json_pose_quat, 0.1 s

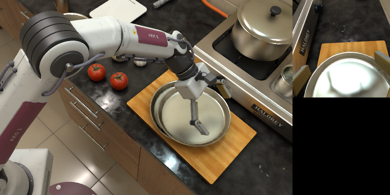R 209 -645 125, -41 -60 -68, -81 59 -3, 144. Camera -162 -362 866, 51 -7 -86, -4 -100 6
{"arm": {"position": [0.209, -0.645, 0.125], "rotation": [0.347, 0.410, -0.821, 0.193], "gripper": 0.144}}

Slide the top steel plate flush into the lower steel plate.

{"arm": {"position": [0.187, -0.683, 0.110], "rotation": [0.368, 0.409, -0.813, 0.190]}}
